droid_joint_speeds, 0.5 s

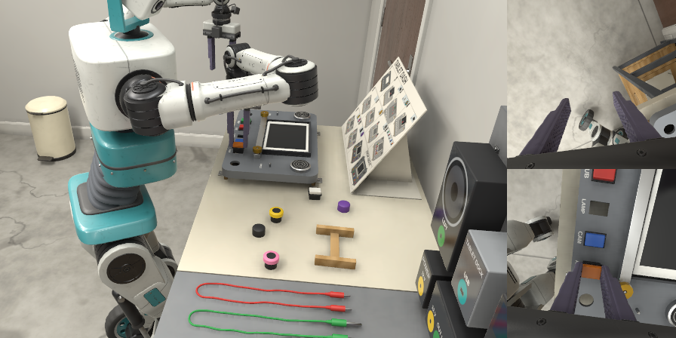R joints 98 17 -96 113 -84 84 37, 339 -14 81, 0 0 -100, 86 -51 0, 30. L joints 119 68 -115 89 -79 93 -120, 459 439 145, 0 0 -100, 65 -76 0, 70. Torso joints 365. Base. Camera -120 -1121 720, 36 78 -52, 91 -41 2

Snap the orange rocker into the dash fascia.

[0.00, -0.01, 0.00, -0.03, 0.01, 0.01, -0.02, 0.84, 0.00, 0.00, 0.00, 0.00, 0.00, 0.00, 0.00, 0.45, 0.000, 0.000, 0.000, 0.000]
